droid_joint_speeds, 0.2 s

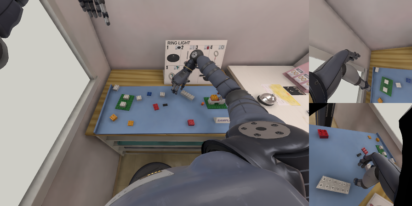R joints 42 51 -28 74 95 -104 -91, 495 -370 926, 0 1 -100, -24 97 0, 43, tips 15 17 124, 23 76 125, 7 76 125, -10 41 66, -21 39 59. L joints 115 -7 -76 41 67 -96 54, 649 -45 1311, 0 0 -100, -98 -18 0, 96, tips 15 12 123, 21 -106 124, 4 -106 125, -13 -107 122, -28 -104 102. Torso joints 726. Head -24 53. Camera 118 -30 1429, 55 -24 -80, -40 -92 0

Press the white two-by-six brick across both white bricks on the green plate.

[0.11, 0.31, -0.34, -0.38, 0.22, -0.16, -0.88, 0.55, 0.000, 0.000, 0.000, 0.000, 0.000, 0.000, 0.000, 0.000, 0.000, 0.000, 0.000, 0.000, 0.000, 0.000, 0.000, 0.00, 0.00, 0.00, -0.01, 0.00, 0.00, -0.01, 0.00, 0.000, 0.000, 0.000, 0.000, 0.000, 0.000, 0.000, 0.000, 0.000, 0.000, 0.000, 0.000, 0.000, 0.000, 0.000, 0.000, 0.00, 0.00]
